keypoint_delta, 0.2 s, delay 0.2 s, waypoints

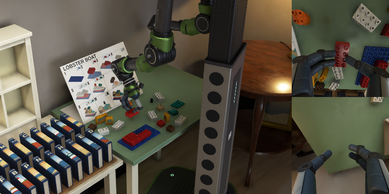R 119 1091 2244, 0 100 0, -85 0 -53, 42, tips 0 -30 146, 12 29 147, -12 29 147. L -62 1174 1823, 0 100 0, 71 0 -71, 21, tips 0 19 130, 12 -19 131, -12 -19 131. Base. Camera 1967, 0 51 86, 100 -1 0

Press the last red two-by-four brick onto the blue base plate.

R499500500506499502498500497t500500500i500500500m500500500 L519482432489499511510499489t500493497i500505498m500505498 B500500500
